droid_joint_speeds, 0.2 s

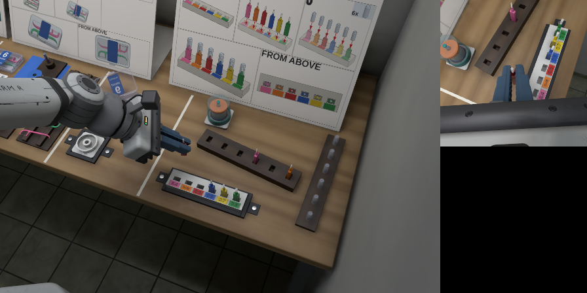R joints 37 6 129 -67 34 -70, 359 -374 97, 3 -67 -74, -100 3 -6, 5. Torso joints 384. Base. Camera -64 -426 741, 54 -2 -84, -10 -99 -3

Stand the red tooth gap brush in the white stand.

[-0.16, 0.14, -0.03, 0.11, 0.56, 0.54, 1.00, 0.000, 0.000, 0.000, 0.00]
